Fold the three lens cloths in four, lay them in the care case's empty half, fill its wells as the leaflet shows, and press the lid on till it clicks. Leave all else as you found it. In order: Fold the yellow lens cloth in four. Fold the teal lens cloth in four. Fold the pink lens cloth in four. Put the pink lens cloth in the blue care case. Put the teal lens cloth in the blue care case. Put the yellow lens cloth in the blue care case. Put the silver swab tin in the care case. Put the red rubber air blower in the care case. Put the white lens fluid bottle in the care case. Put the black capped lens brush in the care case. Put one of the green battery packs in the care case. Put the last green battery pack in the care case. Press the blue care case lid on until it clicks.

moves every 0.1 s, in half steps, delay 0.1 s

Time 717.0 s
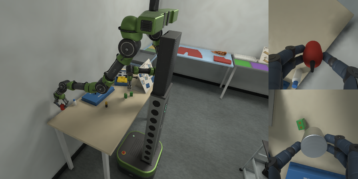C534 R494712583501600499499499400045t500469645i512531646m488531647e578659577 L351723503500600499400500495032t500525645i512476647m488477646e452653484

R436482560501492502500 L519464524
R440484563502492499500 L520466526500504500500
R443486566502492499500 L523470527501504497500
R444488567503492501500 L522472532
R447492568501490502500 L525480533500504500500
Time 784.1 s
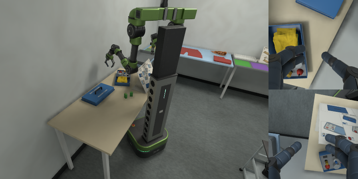C534 R566668718500600500482500402048t500467645i512532646m488532646e598665642 L431691648500600501401500511033t500525646i512476646m488475647e501665585

R491498495500498500500 L441474397498476501500
R479498492 L443476396498476501500
R463498485500496500500 L443476396498476501500
R446498482500492500500 L442476394498476501500
R431496475500490500500 L442478394498478501500
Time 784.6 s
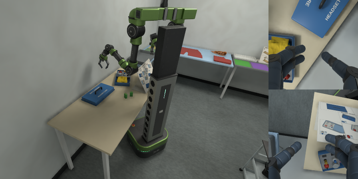C534 R560668716500600500485500401048t500467645i512532646m488532646e596665643 L418685626500600500400500493033t500525646i512476646m488475647e501665583

R418496470500488500500 L444478394500478500500
R408496463500486500500 L444478394500478500500
R401498457500486500500 L446478393499478503500
R399500452501484502500 L446478393499478503500
R398502450499484503500 L447478392498478501500
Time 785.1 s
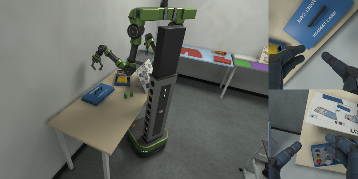C534 R540668709501600500495500400048t500467645i512532646m488532646e590664645 L405681603500600500403500476033t500525646i512476646m488475647e496665582

R400504449499482503500 L450478393498478501500
R400506449498482501500 L452478392498478501500
R402510448500482500500 L454478391498480501500
R402512448500482500500 L455478389500480500500
R405516445501482502500 L457478388500480500500
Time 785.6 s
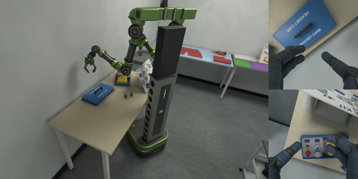C534 R519669699501600500507500400048t500467645i512532646m488532646e581662646 L395677581500600500407500462033t500525646i512476646m488475647e485663580

R409518439499480503500 L460476386498478501500
R415520432499480503500 L463478388498478501500
R420520425499480503500 L467478386498480501500
R432522416499480503500 L468478385499480503500
R442522410499480503500 L470478384499480503500
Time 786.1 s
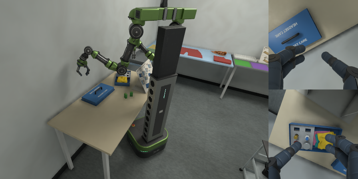C534 R498674682500600500523500403048t500467645i512532646m488532646e574661643 L385672554500600500415500447033t500525646i512476646m488475647e474660574

R452526403500478500500 L472478384500480500500
R456530401500478500500 L475478385500480500500
R458534401500478500500 L477480384498480501500
R458536402498480501500 L478480383498480501500
R460538402498480501500 L480480382498480501500
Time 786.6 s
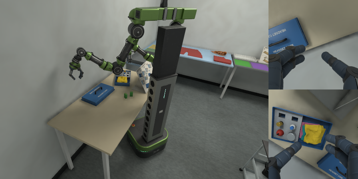C534 R488680663501600501537500407048t500467645i512532646m488532646e572661637 L379669531500600500423500436033t500525646i512476646m488475647e464654564

R459540404499480503500 L482480382500480500500
R459540404499480503500 L484482381498480501500
R459542404499482503500 L487482382498480501500
R459542404500484500500 L488482385499482503500
R461542404500484500500 L489482394501484502500
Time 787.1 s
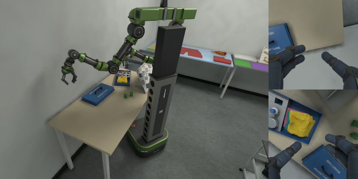C534 R477691640500600500551500414048t500467645i512532646m488532646e569659632 L375665503500600500435500424033t500525646i512476646m488475647e455646552

R461542404498486501500 L493484407498486501500
R461540404498488501500 L495488422498488501500
R470538400498490501500 L498490440498490501500
R482534397498492501500 L499492457500492500500
R498532394499492503500 L500494474
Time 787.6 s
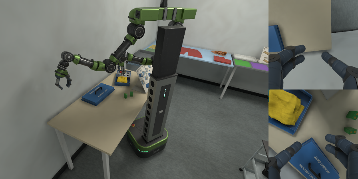C534 R470699621501600500558500419048t500467645i512532646m488532646e563656625 L373663487500600500442500419033t500525646i512476646m488475647e451639544

R511528393501494502500
R526528393500496500500
R536530396500496500500
R544538405
R551548415
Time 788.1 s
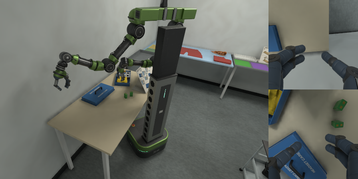C534 R473706597500600501561500421048t500467645i512532646m488532646e564656617 L373662485500600500443500418033t500525646i512476646m488475647e451638543

R552558428
R551564441
R547562456
R541554468
R532542478
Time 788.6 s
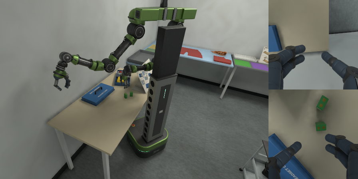C534 R484719583500600501562501421048t500467645i512532646m488532646e569657614 L373662485500600500443500418033t500525646i512476646m488475647e451638543

R524532485
R515518494
hold
hold
hold
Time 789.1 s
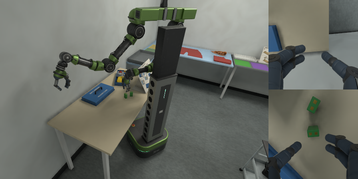C534 R487724581500600500562500421048t500467645i512532646m488532646e570658614 L373662485500600500443500418033t500525646i512476646m488475647e451638543

hold
hold
R503500503 L503498503
L506498504
hold
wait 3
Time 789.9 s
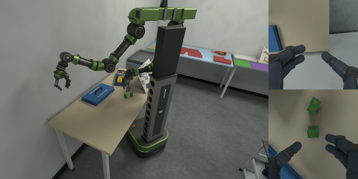C534 R487724581500600500562500421048t500467645i512532646m488532646e571658614 L373662485500600500443500418033t500525646i512476646m488475647e451638543

R503504501
R503508501
R503512503
R503512503
R503512503
R503512501498500501500
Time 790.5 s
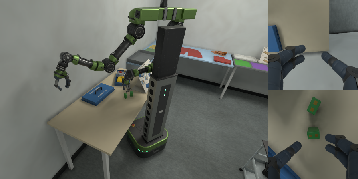C534 R488727581500600500562500421048t500467645i512532646m488532646e571658614 L373662485500600500443500418033t500525646i512476646m488475647e451638543

R503514501
R503514501
R503514501
R503512501
R503512501
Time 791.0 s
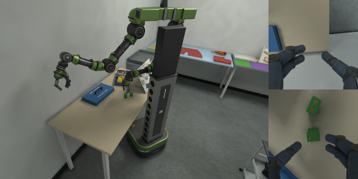C534 R488730581500600500562500421048t500467645i512532646m488532646e570658614 L373662485500600500443500418033t500525646i512476646m488475647e451638543

R503514501
R503514501
R503512501
R503512501
R501512502
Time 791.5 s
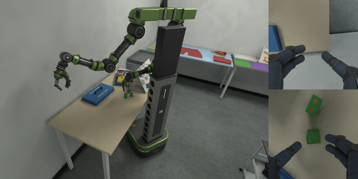C534 R488733581500600500562500421048t500467645i512532646m488532646e570657614 L373662485500600500443500418033t500525646i512476646m488475647e451638543

R500514500
R500512500
R503514501
R503512501
R503512501
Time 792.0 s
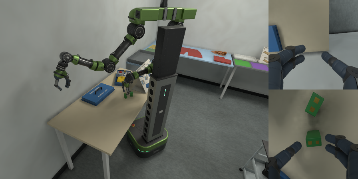C534 R488736582500600500562500421048t500467645i512532646m488532646e569657613 L373662485500600500443500418033t500525646i512476646m488475647e451638543

R502512499
R502512499
R502512499
R503508501
hold
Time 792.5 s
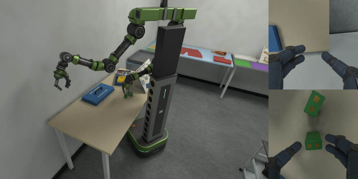C534 R488739581500600500562500421048t500467645i512532646m488532646e568656612 L373662485500600500443500418033t500525646i512476646m488475647e451638543

hold
R503500501t500504500i500496500m500496500
Ri500495500m500495500
Rt500504500
Rt500504500i500495500m500495500
Rt500504500i500495500m500495500
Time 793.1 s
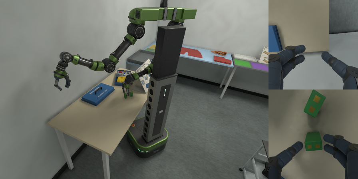C534 R488739581500600500562500421039t500471645i512528646m488527646e568656612 L373662485500600500443500418033t500525646i512476646m488475647e451638543

Rt500504500i500495500
Rt500504500i500495500m500496500
Rt500499500i500499500m500495500
Rt500501500i500499500m500499500
Rt500505499i500497499m500498499
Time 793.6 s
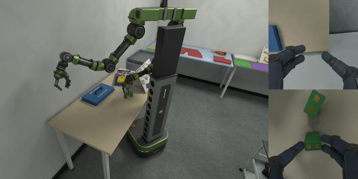C534 R488739581500600500562500421032t500474645i512523647m488523647e568656612 L373662485500600500443500418033t500525646i512476646m488475647e451638543

Rt500509497i500494498m500496498
Rt500509497m500495498
Ri500493498m500494498
hold
hold
hold
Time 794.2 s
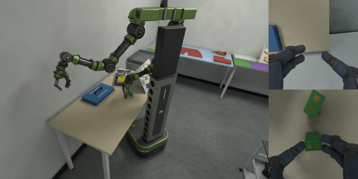C534 R488739581500600500562500421030t500476645i512523646m488523646e568656612 L373662485500600500443500418033t500525646i512476646m488475647e451638543

R501488502
R501476502
R501462502
R500448500
R498432501
R497422503
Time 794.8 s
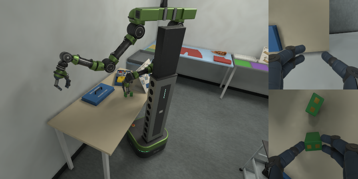C534 R487732582500600500562500421030t500476645i512523646m488523646e570658614 L373662485500600500443500418033t500525646i512476646m488475647e451638543

R488414514502502499500
R478412525502504499500
R467416540500508500500
R461426551500512500500
R458440566500514500500
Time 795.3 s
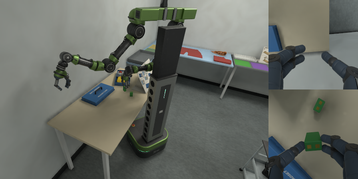C534 R483714586500600500559500420030t500476645i512523646m488523646e568657616 L373662485500600500443500418033t500525646i512476646m488475647e451638543

R459452576500518500500
R463462587500520500500
R470470593500522500500 L503496501
R480478596502522499500
R485482598502524499500
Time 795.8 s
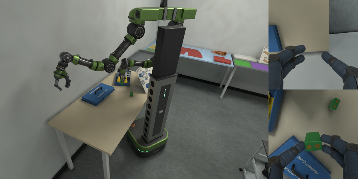C534 R474705604500600499547499412030t500476645i512523646m488523646e563656620 L373662485500600500443500418033t500525646i512476646m488475647e451638543

R488484599501524502500
R493486601501522502500
R497490601500520500500
R502492601502520499500
R506494602502518499500
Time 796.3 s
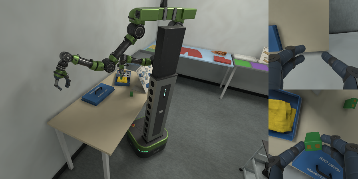C534 R472702626500600499532499405030t500476645i512523646m488523646e562656627 L373662485500600500443500418033t500525646i512476646m488475647e451638543

R511496602502516499500
R515500600501514502500
R519500601501512502500
R523502599501510502500
R524504598500510500500
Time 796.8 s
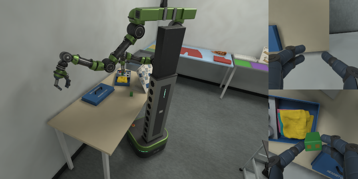C534 R474702648500600500521500402030t500476645i512523646m488523646e564658634 L373662485500600500443500418033t500525646i512476646m488475647e451638543

R526504597502510499500
R526504597502510499500
R526506597502508499500
R529508599500508500500
R531510598500508500500
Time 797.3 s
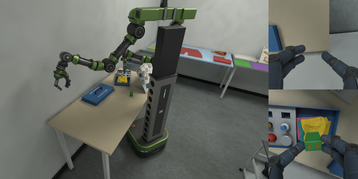C534 R479703670500600500514500401030t500476645i512523646m488523646e567658640 L373662485500600500443500418033t500525646i512476646m488475647e451638543

R530512596501508502500
R528512597503508501500
R528514597503508501500
R526516596500508500500
R524520596500510500500
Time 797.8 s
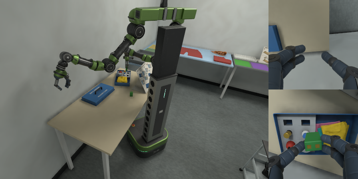C534 R485706692500600500508500400030t500476645i512523646m488523646e568658647 L373662485500600500443500418033t500525646i512476646m488475647e451638543

R518526594500510500500
R515534591503510501500
R509546577503508501500
R505556559503508501500
R503562533
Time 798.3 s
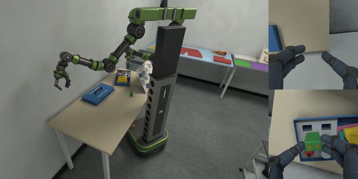C534 R488714711500600500501500400030t500476645i512523646m488523646e564655654 L373662485500600500443500418033t500525646i512476646m488475647e451638543

R502558514
R503548503
R503534501
R502520499
hold
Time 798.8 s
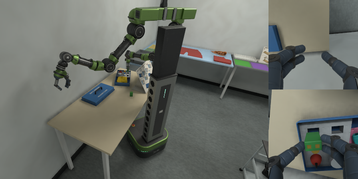C534 R488726714500600500499500400030t500476645i512523646m488523646e562654656 L373662485500600500443500418033t500525646i512476646m488475647e451638543

hold
R504498498
hold
hold
R504502498
R506504498
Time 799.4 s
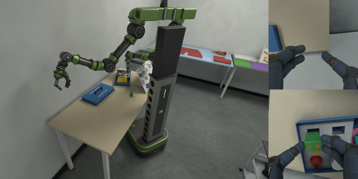C534 R488727714500600500499500400030t500476645i512523646m488523646e562654656 L373662485500600500443500418033t500525646i512476646m488475647e451638543

R507508497
R507508497
R506510498
R504510498
R504510498
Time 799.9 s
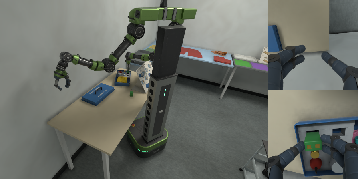C534 R488729714500600500499500400030t500476645i512523646m488523646e563654656 L373662485500600500443500418033t500525646i512476646m488475647e451638543

R502510499
R502512499
R502512499
R504512498
R504512498
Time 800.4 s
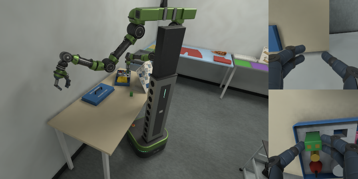C534 R488732714500600500499500400030t500476645i512523646m488523646e562654656 L373662485500600500443500418033t500525646i512476646m488475647e451638543

R504514498
R503512501
R503512501
R503512501
R502512499
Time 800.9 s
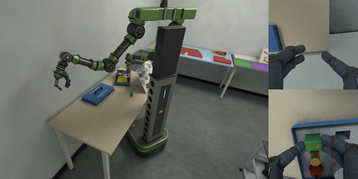C534 R488735714500600500499500400030t500476645i512523646m488523646e561653657 L373662485500600500443500418033t500525646i512476646m488475647e451638543

R504512498
R502510499
R504510498
R502506499
R502504499
